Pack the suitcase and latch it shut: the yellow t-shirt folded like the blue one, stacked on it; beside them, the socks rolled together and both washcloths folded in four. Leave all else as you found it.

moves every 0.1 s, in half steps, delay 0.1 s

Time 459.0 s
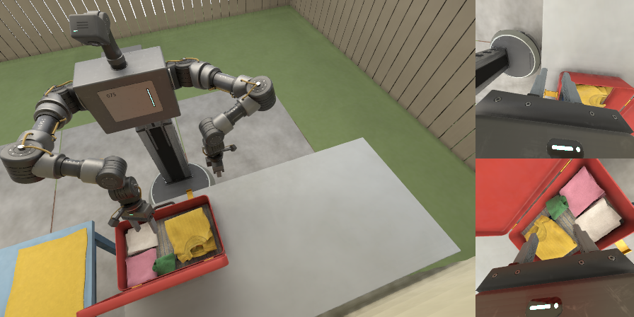C555 R410724324512593464403519516068e345639349 L474739397500600500523500403030e522647426

R500500500500500500500
hold
R500498500500502500503
R500492498498506498500
R501484492497510493505
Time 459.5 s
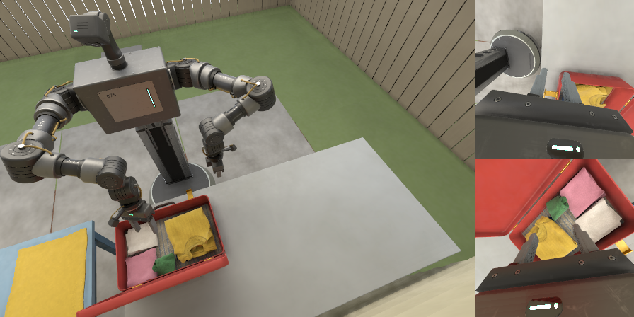C555 R410724324512592464403519517068e345639349 L474739397500600500523500403030e522647426

R502478488498516489500
R503474484498520487508
R504470478497524485500
R505466474495526485503
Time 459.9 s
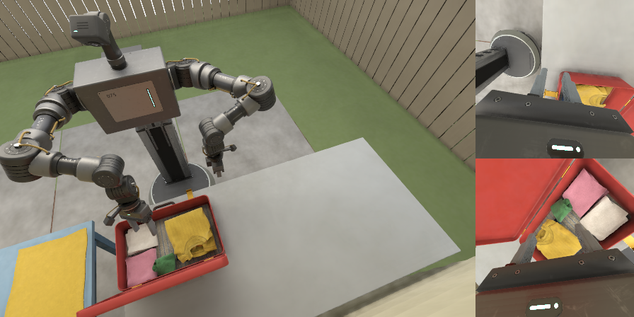C555 R411719321515591461408527527076e344638349 L474739397500600500523500403030e522647426

R507464471495528485500
R510464469495528485503
R510466467495526485500
R509466465495526485503
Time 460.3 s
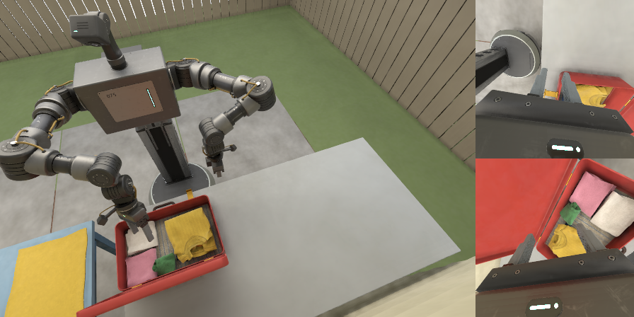C555 R413712314516587454420539545082e343635349 L474739397500600500523500403030e522647426

R509466465495526483500
R509464463497526483503
R510462457499524484500
R513458452499522486503
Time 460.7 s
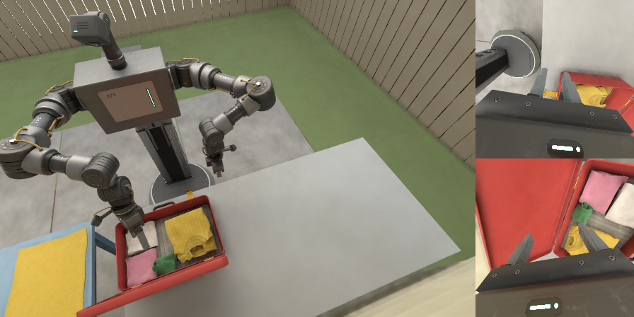C555 R415704306517584449434548557088e344634350 L474739397500600500523500403030e522647426

R516458448499520486500
R517456444499520484500
R517458440499520484500
R517460440499522484505
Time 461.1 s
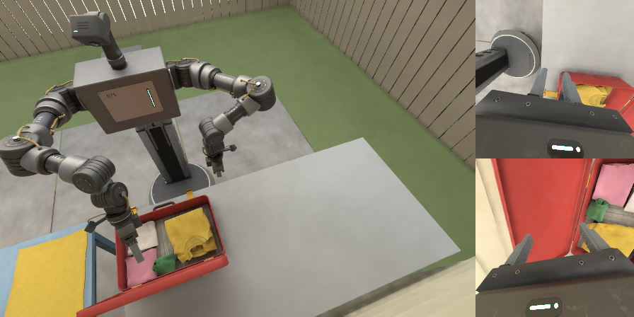C555 R418696295519582447448555566091e348633351 L474739397500600500523500403030e522647426

R517464440499522484500
R517470444497520485503
R516478446497520485500
R515488450498518487500
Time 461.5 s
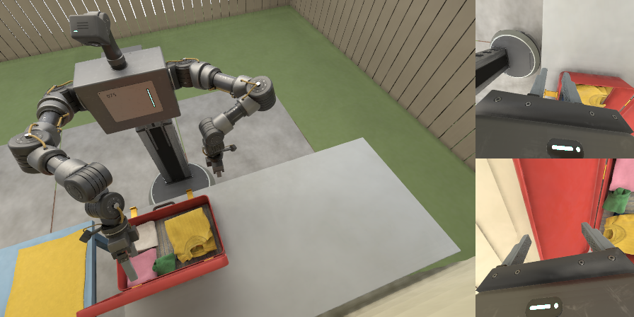C555 R421690283519580443465560572099e356634354 L474739397500600500523500403030e522647426

R514502456500512490500
R513520462499508494500
R513538464
R512552468500504498500
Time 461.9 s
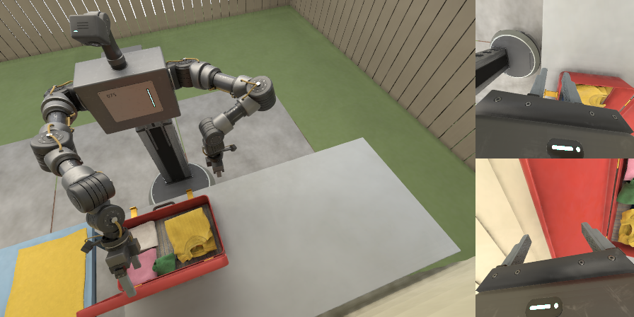C555 R424693275519579442473561574099e367640358 L474739397500600500523500403030e522647426

R509558471e566560531
R508550479498502498500e549556523
R507538485e524540513
R504524491e507522503
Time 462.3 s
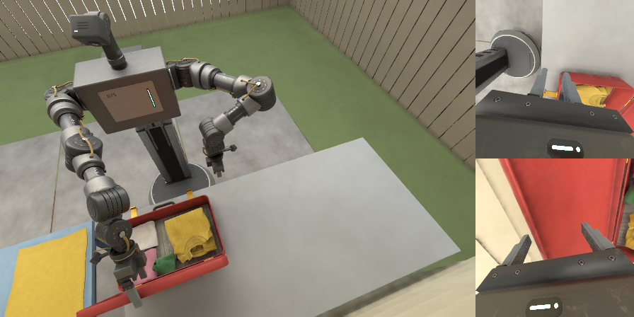C555 R426703270520579442475561575099e377651363 L474739397500600500523500403030e522647426

Re500508500
hold
hold
hold
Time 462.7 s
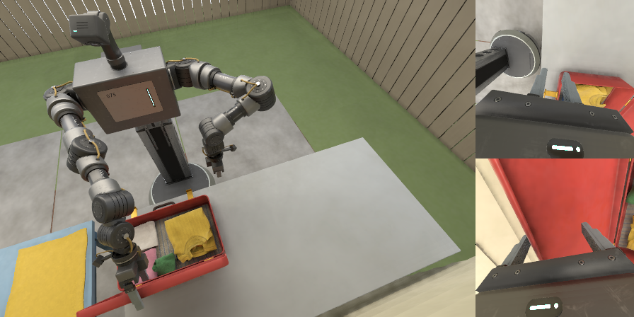C555 R426704270520579442475562575099e378652363 L474739397500600500523500403030e522647426

R497506504500500500497e489494492
R495508507500500500491e471482482
R492504513502500500500e460472476
R490502521504500501492e458472476
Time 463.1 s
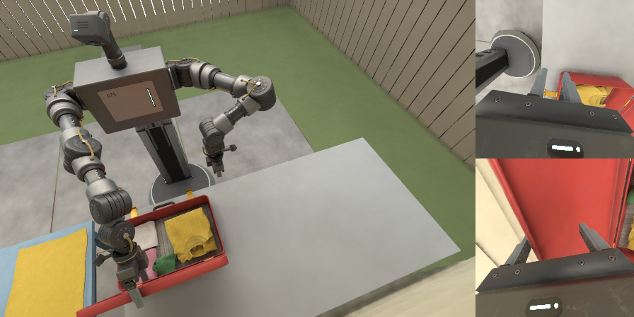C555 R426704271520578441475562574091e373648360 L474739397500600500523500403030e522647426

R489496526506500501500
R488496530508500501491
R488494530508500501500
R488496532507500503493
